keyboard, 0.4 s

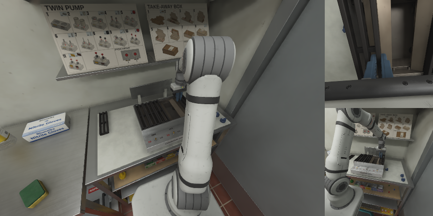R 109 478 599, 0 100 0, -92 0 -38, 9. Base. Camera 1542, 0 68 73, 100 0 0

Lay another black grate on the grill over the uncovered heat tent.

> a3 f11 x9
